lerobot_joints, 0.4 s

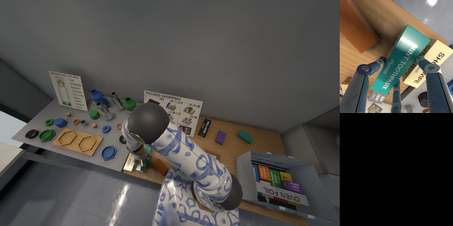R joints -75 43 3 120 -8 16 -5, 143 383 65, 1 2 -100, 0 100 2, 68, tips 0 -35 153, 39 24 153, -39 24 153. Torso joints 575. Base. Camera 9 170 848, 55 14 -82, 26 -97 0
{"j1.pos": -75.4, "j2.pos": 43.4, "j3.pos": 3.0, "j4.pos": 119.6, "j5.pos": -8.2, "j6.pos": 16.2, "j7.pos": -4.7, "grip.pos": 48, "thumb_x.pos": 0.0, "thumb_y.pos": -34.7, "thumb_z.pos": 153.0, "index_x.pos": 38.8, "index_y.pos": 23.5, "index_z.pos": 152.6, "middle_x.pos": -39.0, "middle_y.pos": 23.6, "middle_z.pos": 152.5, "t1.pos": 575.1, "forward.pos": 0.0, "left.pos": 0.0, "turn_left.pos": 0.0}

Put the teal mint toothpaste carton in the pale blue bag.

{"j1.pos": -62.4, "j2.pos": 33.9, "j3.pos": 3.9, "j4.pos": 126.7, "j5.pos": -6.8, "j6.pos": 18.8, "j7.pos": -8.9, "grip.pos": 37, "thumb_x.pos": 0.0, "thumb_y.pos": -25.4, "thumb_z.pos": 151.5, "index_x.pos": 35.2, "index_y.pos": 16.9, "index_z.pos": 152.2, "middle_x.pos": -35.4, "middle_y.pos": 16.9, "middle_z.pos": 152.2, "t1.pos": 575.2, "forward.pos": 0.1, "left.pos": 0.0, "turn_left.pos": 0.0}
